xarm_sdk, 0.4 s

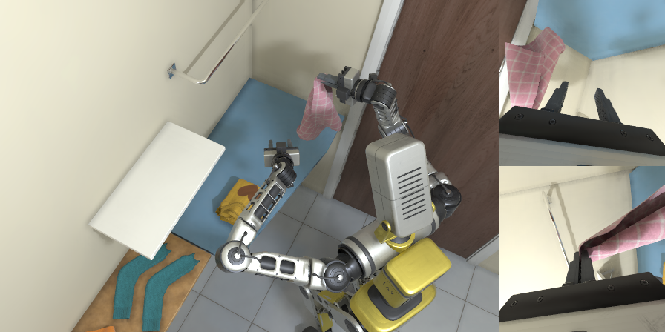R 535 -75 484, 90 35 -26, -24 -9 -97, 2. L 501 95 290, 73 -47 -50, 51 86 -6, 51. Base. Camera -145 624 1554, 43 -27 -86, -53 -85 0
right.set_servo_cartesian([534.7, -74.6, 483.6, -104.8, 0.0, -68.9])
right.set_gripper_position(14)
left.set_servo_cartesian([500.6, 94.9, 290.2, -172.9, 60.0, 155.3])
left.set_gripper_position(390)
base.move(0.0, 0.0, 0.0)

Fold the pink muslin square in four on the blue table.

right.set_servo_cartesian([534.7, -74.7, 483.7, -104.8, 0.0, -68.9])
right.set_gripper_position(3)
left.set_servo_cartesian([482.5, 105.8, 291.1, -180.1, 59.9, 146.9])
base.move(-0.1, 0.1, 0.0)
